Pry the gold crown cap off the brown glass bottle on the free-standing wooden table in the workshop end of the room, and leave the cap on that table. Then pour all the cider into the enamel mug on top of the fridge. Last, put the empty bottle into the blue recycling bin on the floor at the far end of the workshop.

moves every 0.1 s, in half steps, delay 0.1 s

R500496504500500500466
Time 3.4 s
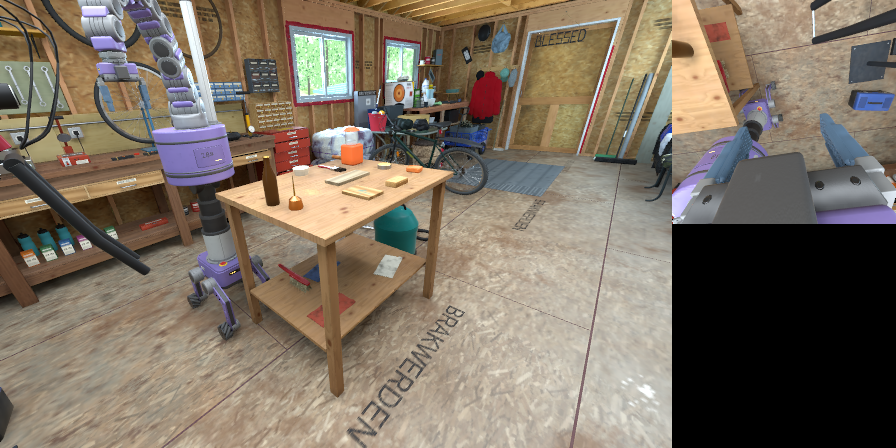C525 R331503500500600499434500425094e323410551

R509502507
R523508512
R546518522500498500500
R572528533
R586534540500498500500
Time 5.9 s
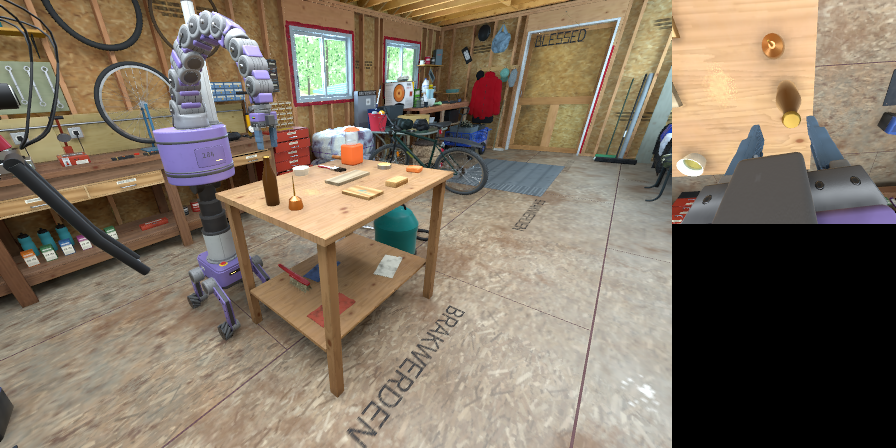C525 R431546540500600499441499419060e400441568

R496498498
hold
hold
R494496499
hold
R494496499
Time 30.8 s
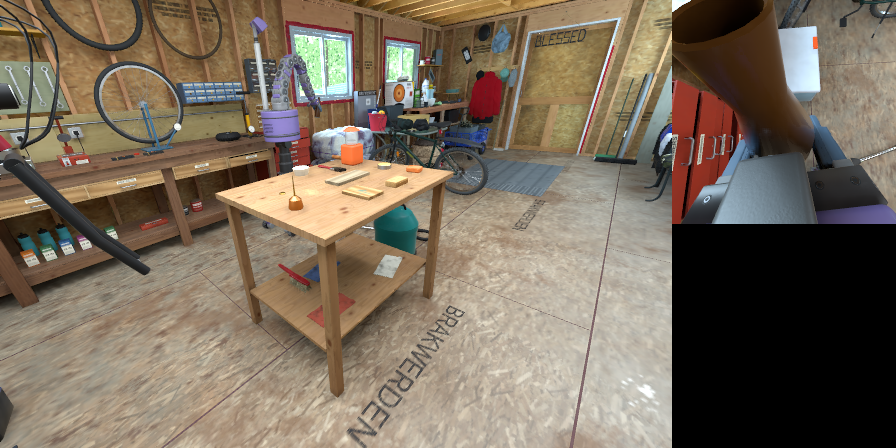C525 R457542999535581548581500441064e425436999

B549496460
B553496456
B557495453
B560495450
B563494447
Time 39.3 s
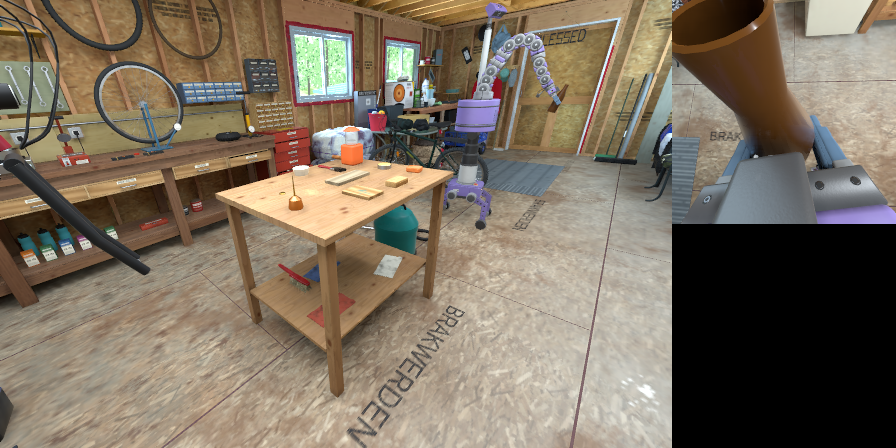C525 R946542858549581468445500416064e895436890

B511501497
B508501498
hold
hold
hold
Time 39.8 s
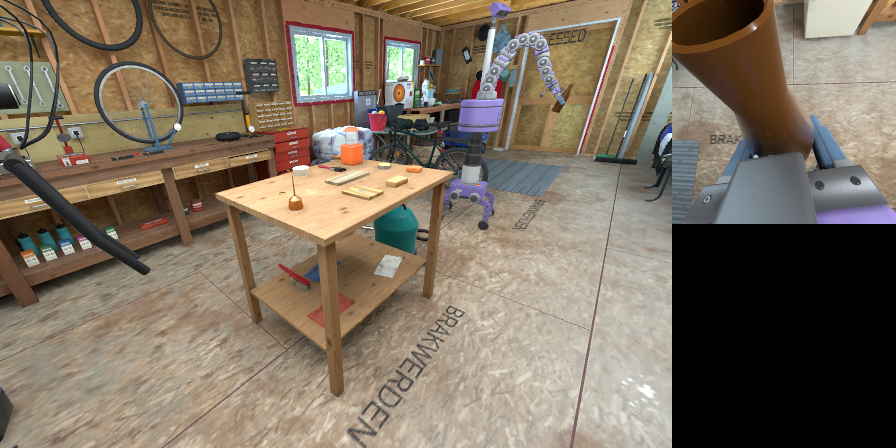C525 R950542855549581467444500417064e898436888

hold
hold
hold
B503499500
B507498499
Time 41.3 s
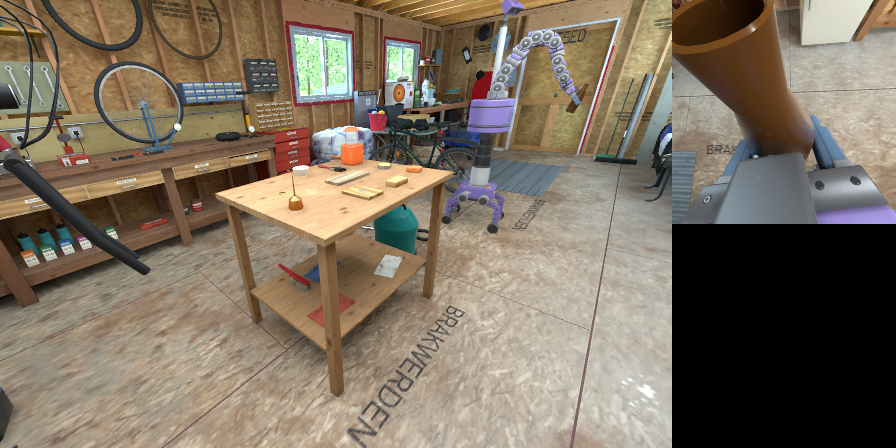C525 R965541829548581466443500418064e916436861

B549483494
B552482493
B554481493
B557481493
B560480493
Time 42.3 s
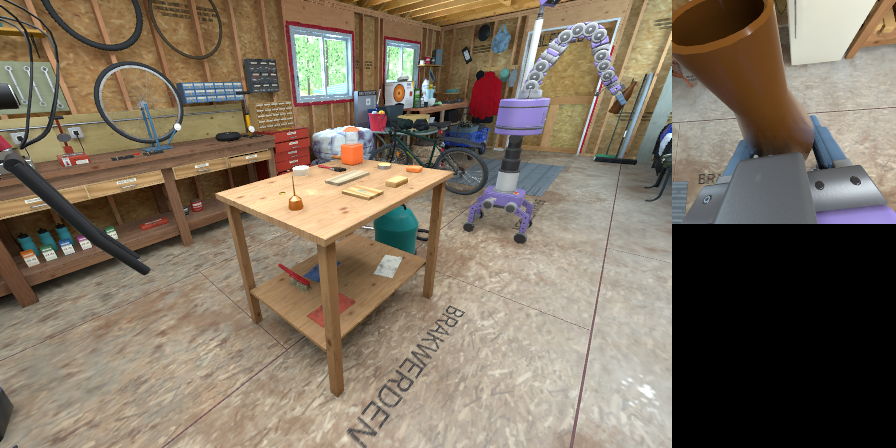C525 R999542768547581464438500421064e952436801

B569477492
B570476491
B571476491
B571476492
B570476492
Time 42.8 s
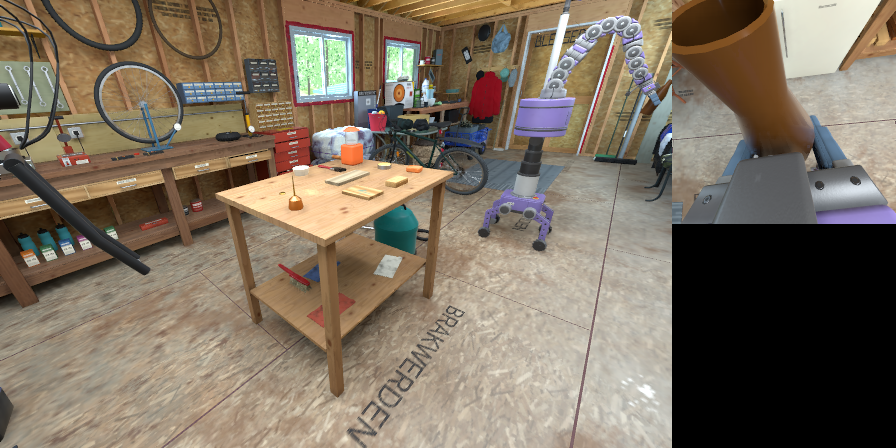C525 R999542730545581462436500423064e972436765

B570476492
B570476492
B569476492
B568477491
B567477492
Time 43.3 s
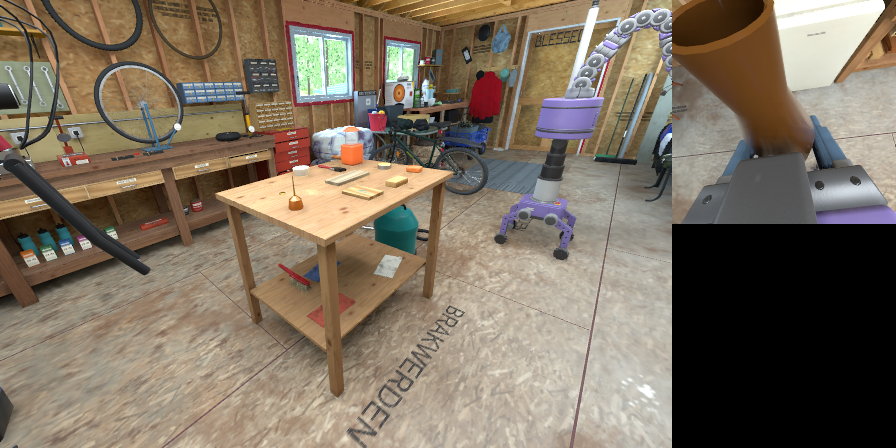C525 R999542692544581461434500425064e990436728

B566478492
B564478492
B561479493
B559480493
B557481493
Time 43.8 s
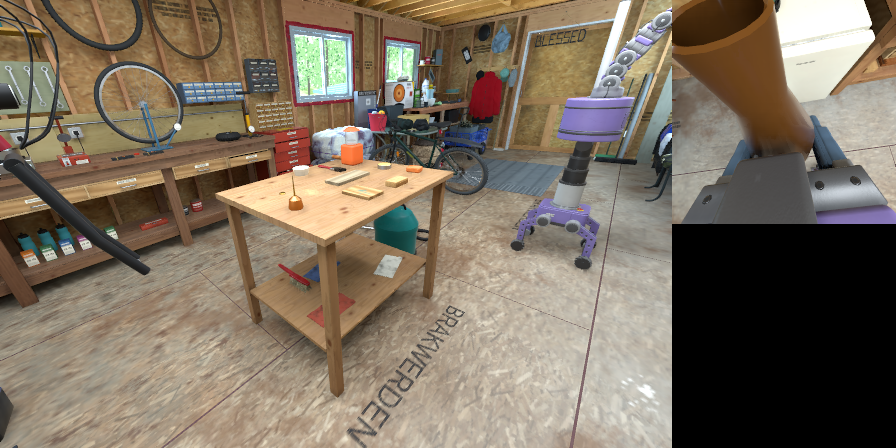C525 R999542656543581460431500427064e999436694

B554482494
B551483494
B549483494
B546484494
B542486495
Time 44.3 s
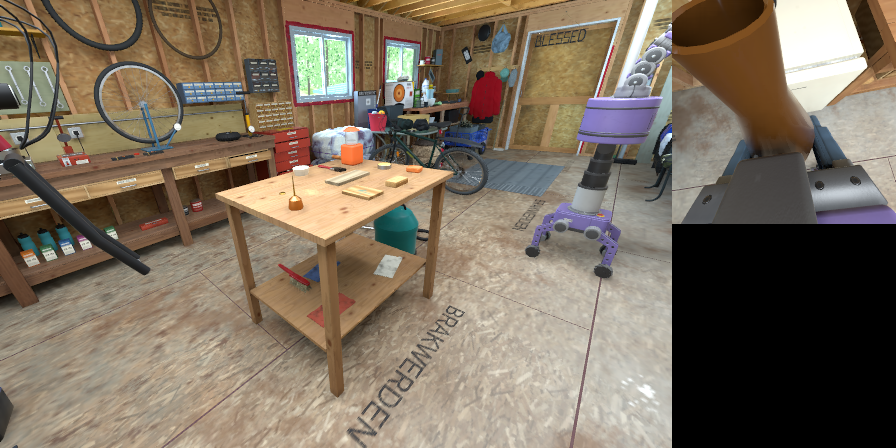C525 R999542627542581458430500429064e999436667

B538488496
B534489496
B531490496
B527491497
B523492497
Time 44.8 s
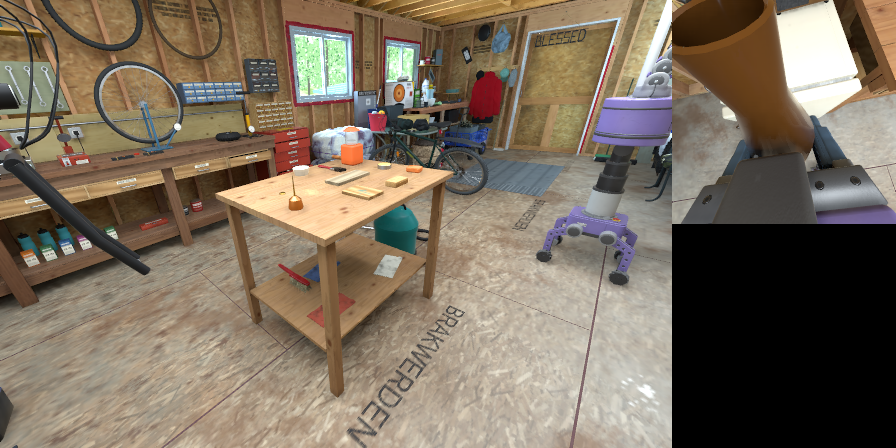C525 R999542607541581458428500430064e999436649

B519493498
B515495498
B510496499
B506498499
hold
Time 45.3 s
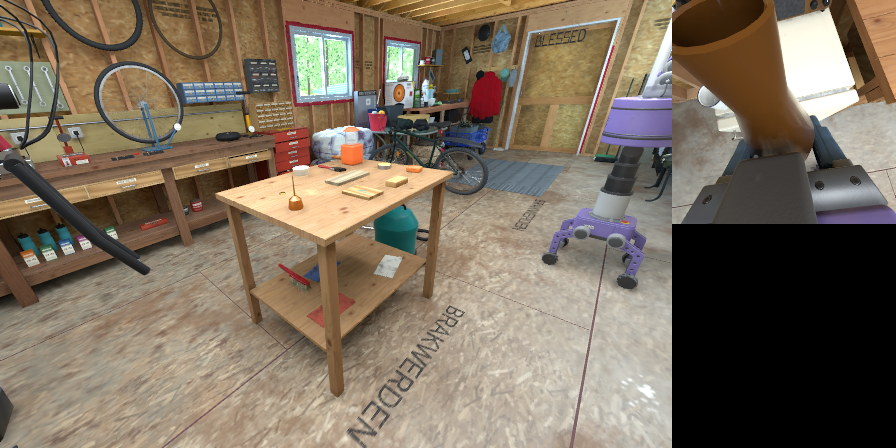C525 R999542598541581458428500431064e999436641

hold
hold
hold
hold
hold
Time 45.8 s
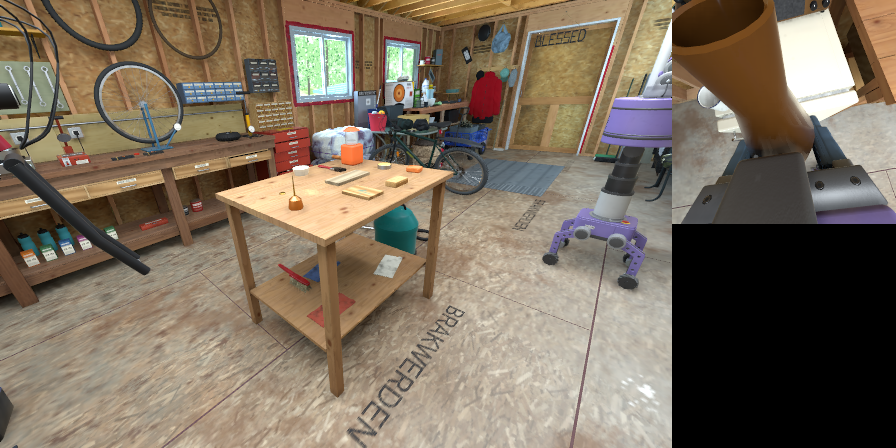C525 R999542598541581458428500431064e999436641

R509498511500498498500
R524502524498496498500
R546506542496494496500
R564510556495492494500
R573510565495490492500
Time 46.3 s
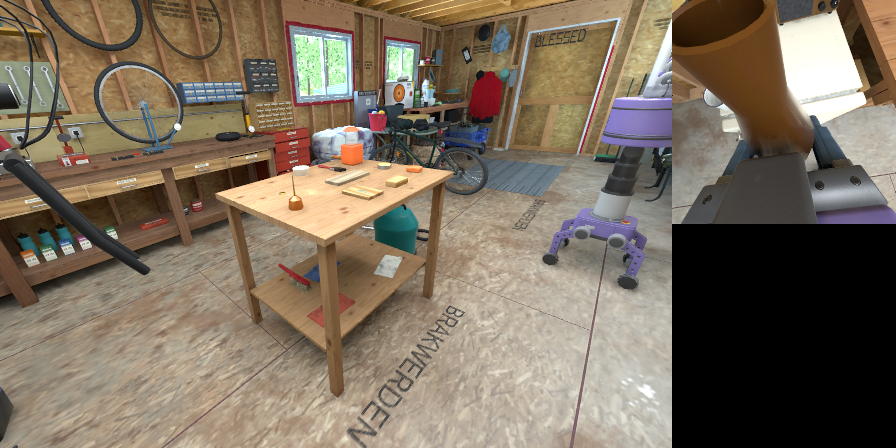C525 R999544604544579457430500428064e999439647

R577510567495490492500
R575512567493490493500
R575514567493490493500
R575514567495490492500
R577512567495490492500
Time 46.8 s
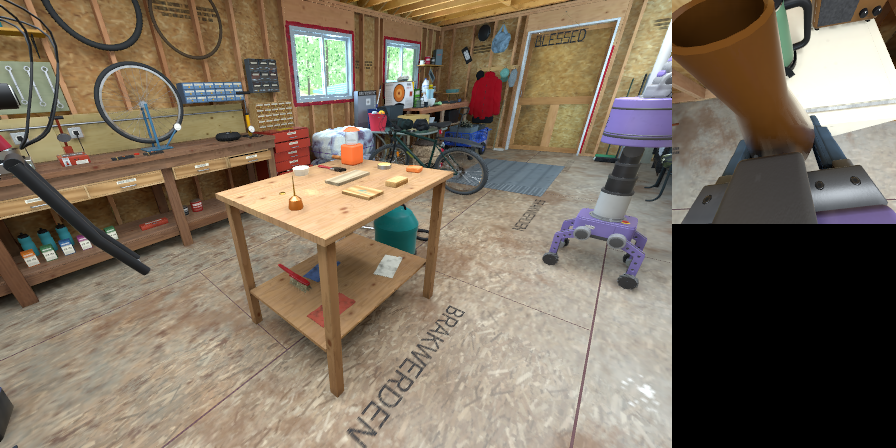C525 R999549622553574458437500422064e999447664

R577508567495490490500
R577510567495490490500
R575510565493490493500
R575510565493488493500
R574510563495490490500
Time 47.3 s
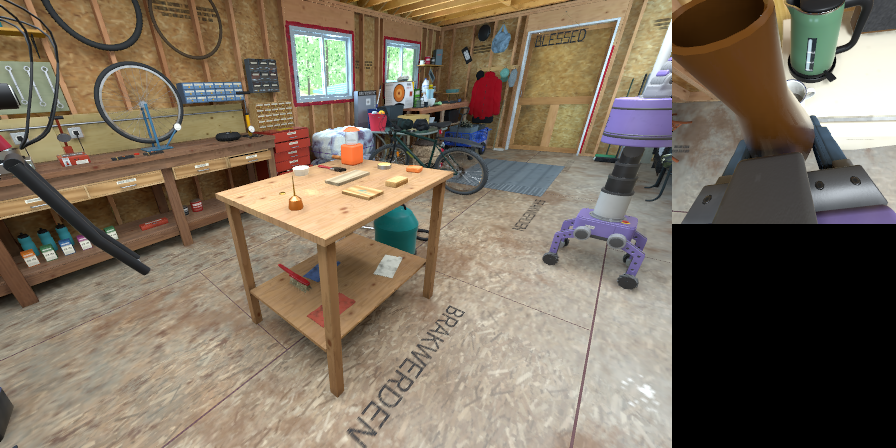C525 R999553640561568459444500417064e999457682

R570508559495490492500
R551504545497492494500
R531498531497496494500
R513496513
R502494504500498498500
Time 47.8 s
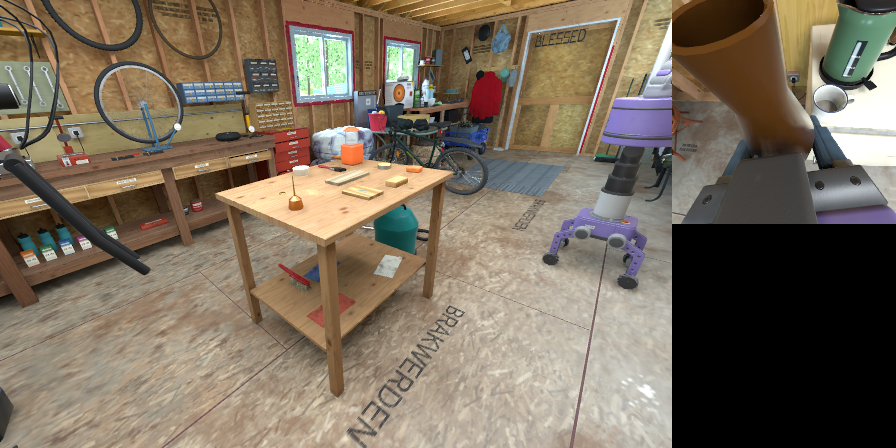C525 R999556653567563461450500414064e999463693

R496494498
R496494498500500500500
hold
hold
hold
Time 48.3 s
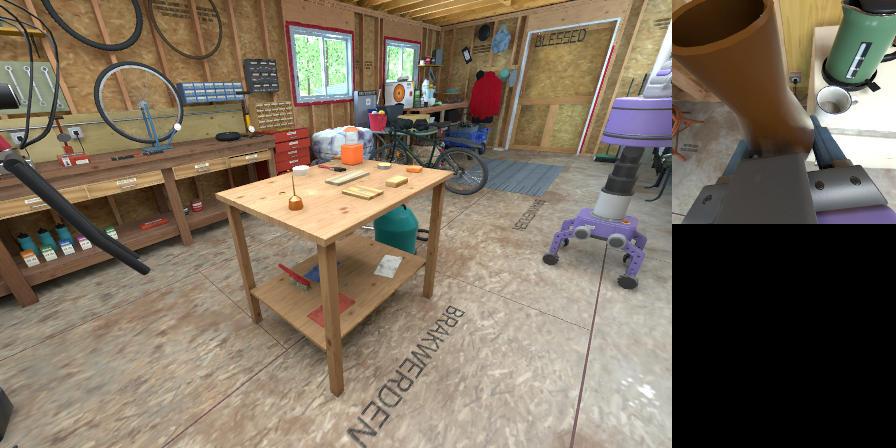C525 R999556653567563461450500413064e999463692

hold
R494494499
R494492497
hold
hold
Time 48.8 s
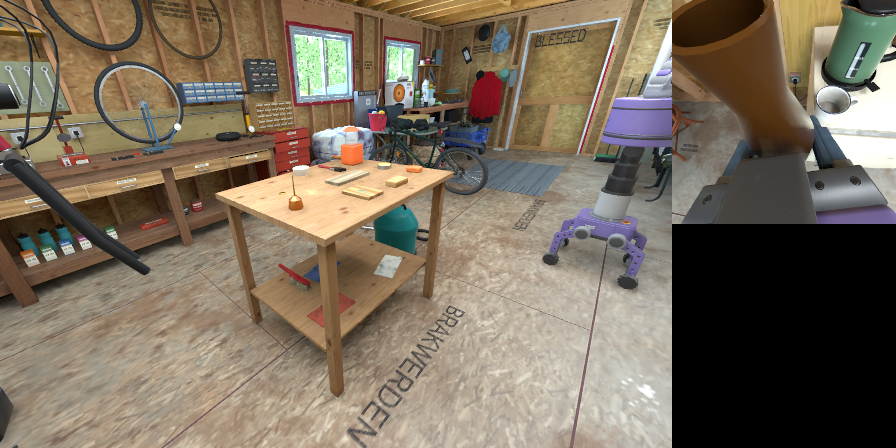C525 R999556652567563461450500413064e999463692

hold
R502504500504502496500
R508512499509504493500
R516522498517506490500
R524530498523506486500
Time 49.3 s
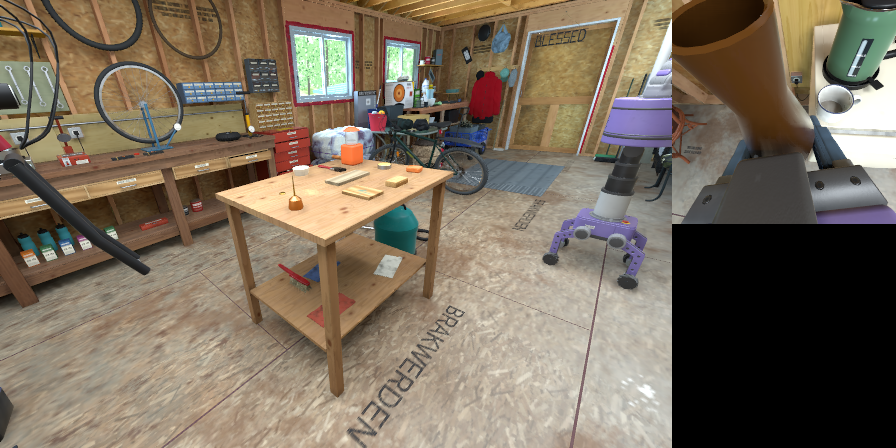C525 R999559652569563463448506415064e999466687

R534536497525508484500
R540538494526508481500
R547536491528508479500
R547538487530508481500
R547536485532508481500
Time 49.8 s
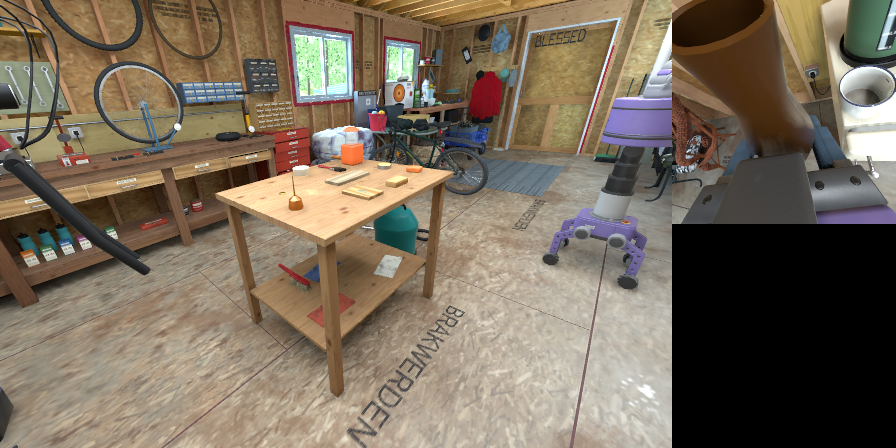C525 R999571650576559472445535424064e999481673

R547530485532508481500
R543530486530508481500
R539526486532508481500
R531524489532506483500
R525518492533506485500
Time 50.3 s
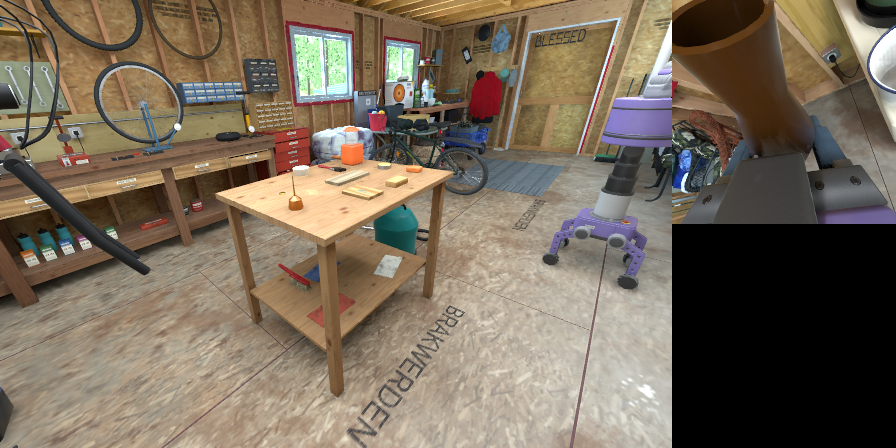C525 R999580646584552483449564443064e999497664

R516516496535504485500
R512508499535504485500
R500510498537504486500
R496508498537504486500
R496502498535504487500
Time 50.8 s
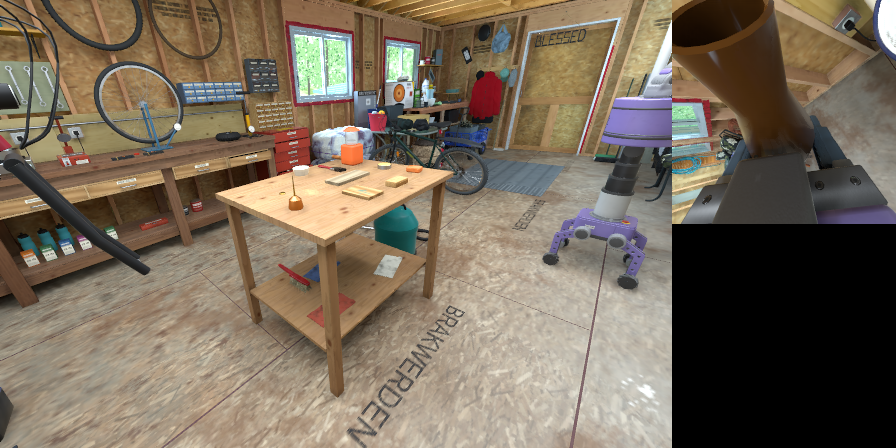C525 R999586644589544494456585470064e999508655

R496496498535502487500
R496490500533502489500
R496484502531502489500
R496478502529500487500
R496480500525500488500
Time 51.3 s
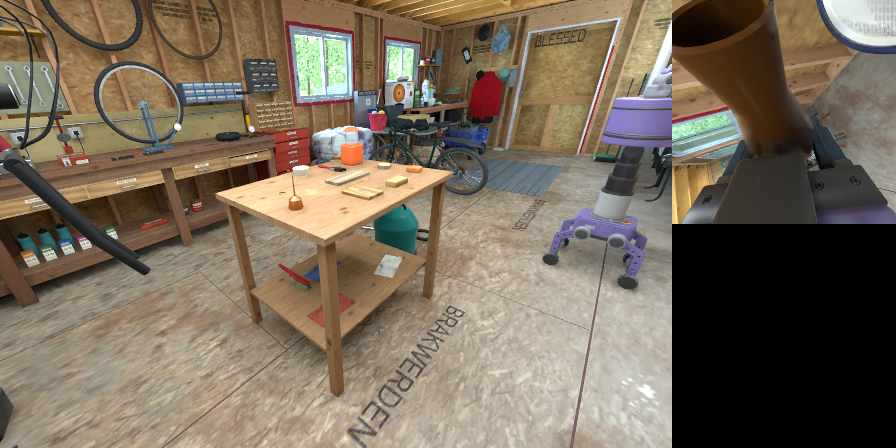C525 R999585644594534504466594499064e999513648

R496484498519500488500
R496484500513500489500
R496484498511500491500
R496486498511500493500
R496486498510500495500
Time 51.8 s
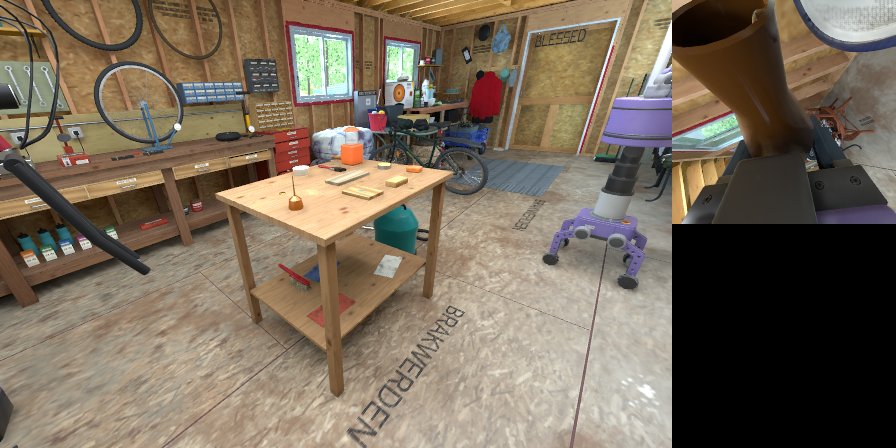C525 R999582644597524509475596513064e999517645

R496486498508500495500
R496484498507500493500
R496484498507500493500
R496486498508500495500
R496486498508500495500
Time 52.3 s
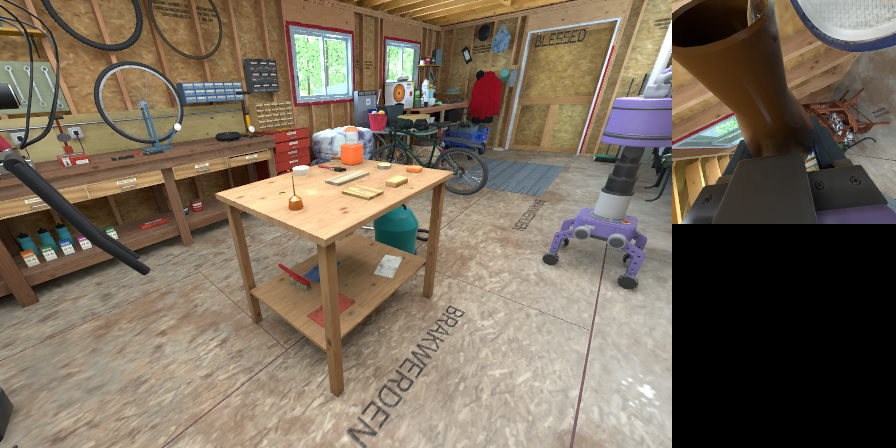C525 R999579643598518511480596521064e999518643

R496486498507500493500
R496486498507500493500
R496486498508500495500
R496484498508500495500
R496484496507500493500
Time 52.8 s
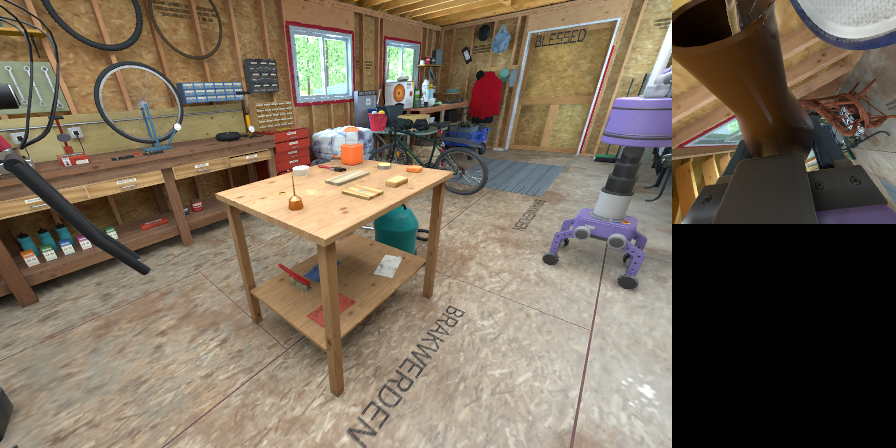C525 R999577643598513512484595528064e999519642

R496486496507500493500
R496486496507500493500
R494484497509500493500
R493482495509500493500
R495480494509500493500
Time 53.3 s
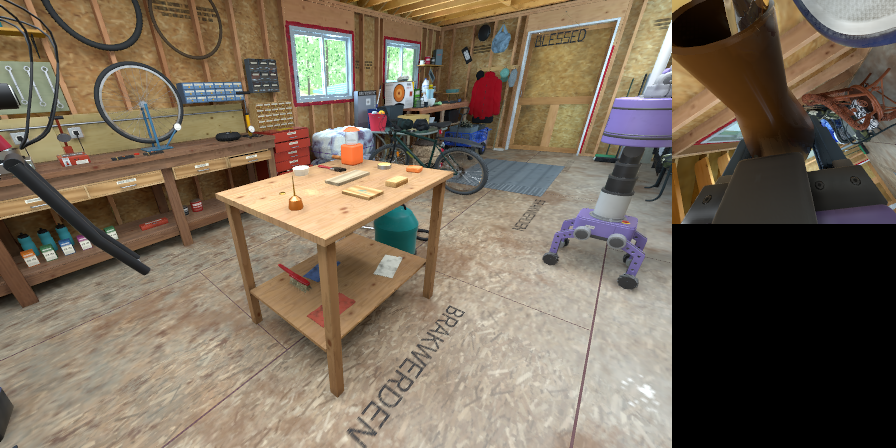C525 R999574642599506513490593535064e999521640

R495480494511500493500
R493482495511500491500
R493482495511500491500
R493484495511502493500
R496486496
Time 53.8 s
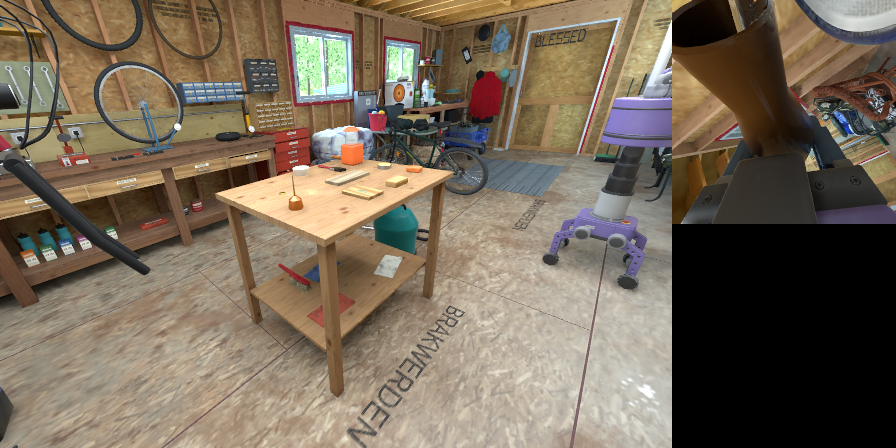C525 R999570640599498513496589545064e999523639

R498490498502500498500
hold
hold
hold
hold
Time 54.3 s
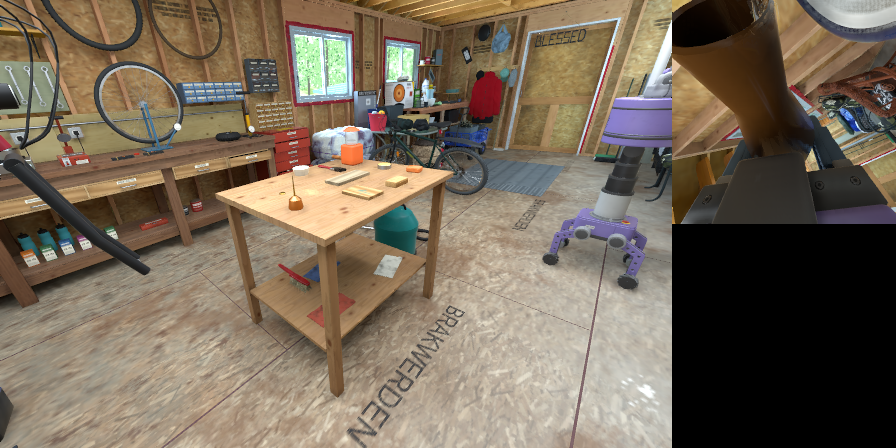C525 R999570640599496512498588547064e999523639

hold
R498494502
hold
hold
hold
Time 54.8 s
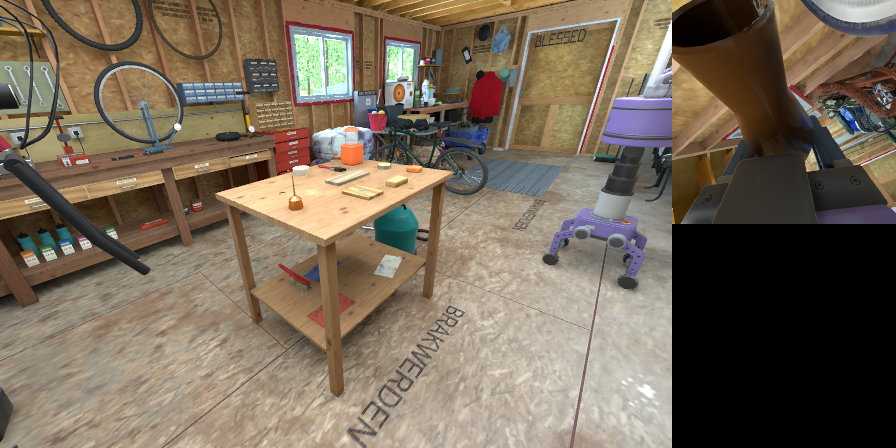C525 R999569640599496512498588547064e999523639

hold
hold
hold
hold
hold
